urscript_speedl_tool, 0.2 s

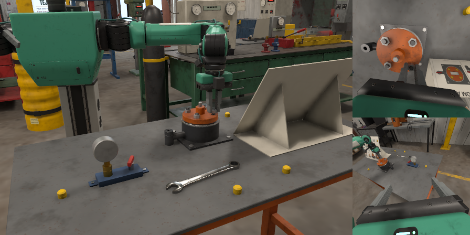R -543 90 902, 75 53 -40, -50 4 -87, 110. L 120 315 938, 0 100 -1, 95 0 31, 18. Base. Camera 426, -1 35 94, 100 2 0

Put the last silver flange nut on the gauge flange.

speedl(in_tool([0.001, -0.001, 0.001, 0.00, 0.00, 0.00]), a=5) # right
rq_move(0) # right
speedl(in_tool([0.000, 0.002, 0.001, 0.03, 0.01, 0.69]), a=5) # left
rq_move(178) # left
set_base([0.000, 0.000, 0.00])
